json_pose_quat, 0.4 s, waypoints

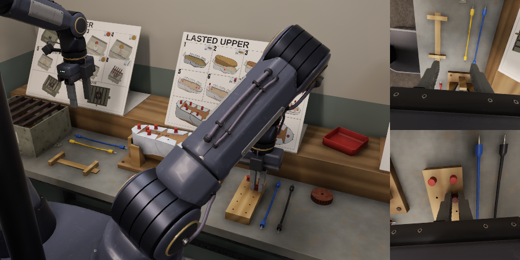R 507 -257 38, 0 0 -100, 1 -100 0, 11. L 485 288 200, 0 0 -100, 100 1 0, 54. Base. Camera -352 -447 689, 80 35 -49, 40 -91 1
{"right": {"position": [0.507, -0.257, 0.038], "rotation": [0.001, -1.000, -0.005, 0.000], "gripper": 0.011}, "left": {"position": [0.485, 0.288, 0.200], "rotation": [0.001, -0.704, -0.710, 0.000], "gripper": 0.054}, "base": [0.000, 0.000, 0.000]}

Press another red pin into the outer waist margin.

{"right": {"position": [0.508, -0.255, 0.071], "rotation": [0.001, -1.000, -0.005, -0.001], "gripper": 0.000}}
